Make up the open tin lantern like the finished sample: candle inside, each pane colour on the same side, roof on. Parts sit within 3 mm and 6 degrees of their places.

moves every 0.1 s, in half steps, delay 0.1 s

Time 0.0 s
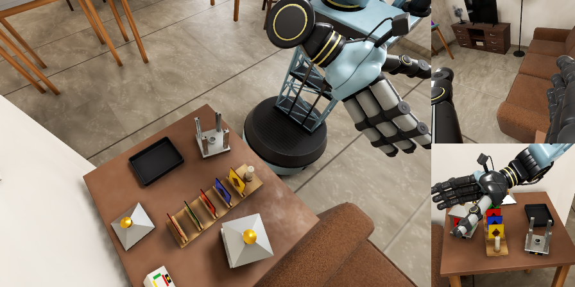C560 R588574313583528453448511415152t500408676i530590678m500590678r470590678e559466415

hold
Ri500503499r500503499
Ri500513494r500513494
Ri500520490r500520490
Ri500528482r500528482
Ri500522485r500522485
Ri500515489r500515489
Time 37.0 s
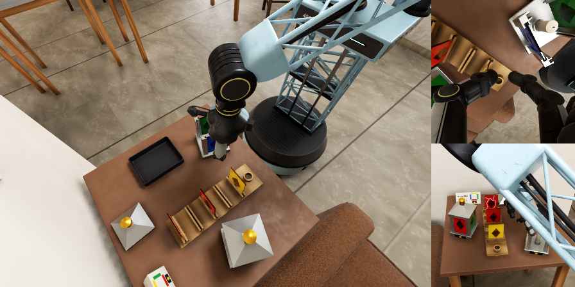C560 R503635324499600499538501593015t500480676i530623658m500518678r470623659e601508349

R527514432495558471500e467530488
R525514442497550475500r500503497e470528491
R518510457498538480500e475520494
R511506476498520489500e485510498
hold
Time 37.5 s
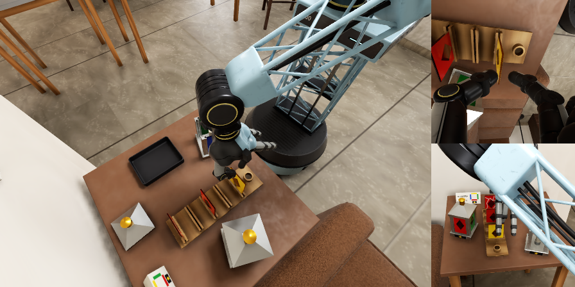C560 R510638309519598492576491565016t500480676i530624657m500518678r470622659e595516346

hold
R500498500498500499500
R500502500
R503518499
R504536500
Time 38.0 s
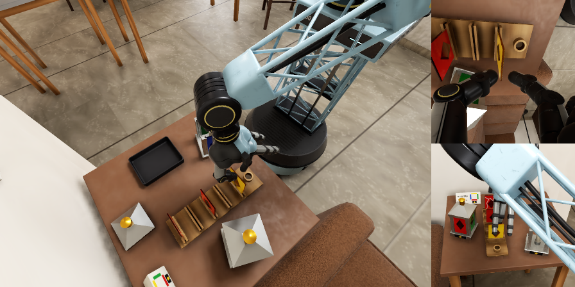C560 R511638307521597490577490563015t500480676i530624657m500518678r470622659e594516346

R503544499
R500542500
R500524500
R500508500
hold
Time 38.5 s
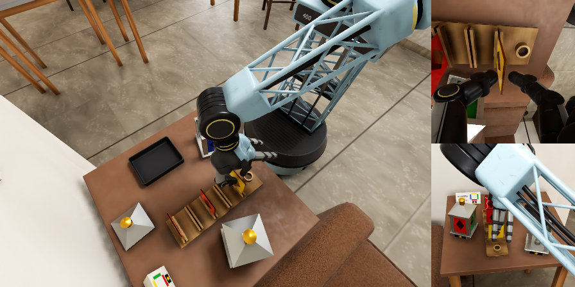C560 R511648307521597490577490563015t500480676i530624657m500518678r470622659e592521344

hold
Rt500502500m500497500r500503498
Rt500505500m500494500
hold
Rt500505500m500494499
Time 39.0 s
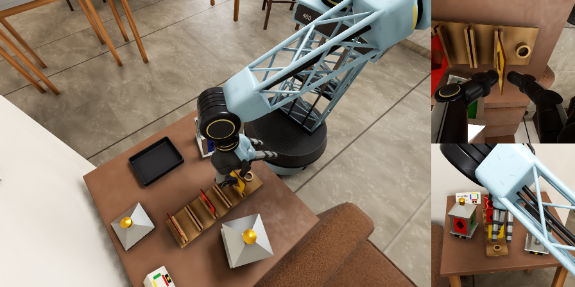C560 R512648307521597490577490563010t500482676i530624657m500515679r470624658e592521344

Rt500505500m500494499
Rt500505500m500494500
R500496500t500505500
R499476502t500501499i500500501m500498499r500499501e508492503
R499450502500502500500t500502498i500497503m500496497r500495505e513476509
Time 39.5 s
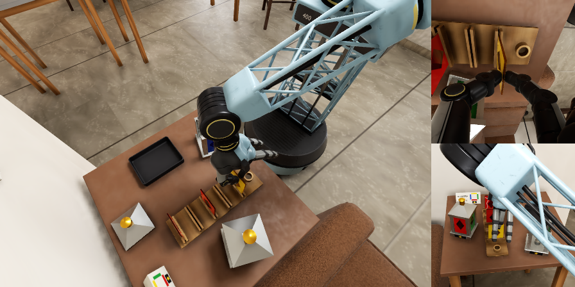C560 R512647307521597490577490563000t500487676i530624657m500510679r470625657e592521344

R498422503500506500500t500505498i500494505m500493497r500493506e516460515
R495406508502510501500i500493506r500493506e518450521
R486402522503512502500i500492506e515450524
R478406534504514500500t500504499i500493505r500495503e510454525
R467416548504514500500i500493505r500496503e497460524
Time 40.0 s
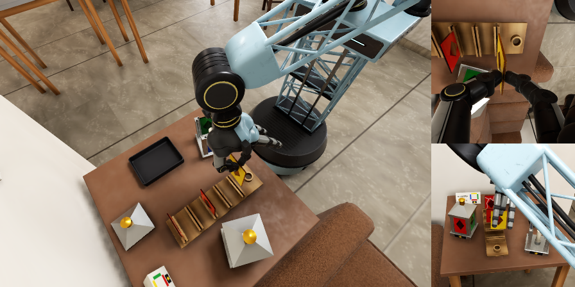C560 R509625310518598489582491556000t500487676i530616664m500509679r470617663e597510348

R455428559504514500500r500496503e488466523
R448446571504514500500r500496503
R443462578504514500500
R440476583504510500500
R439484584503508502500e458494514
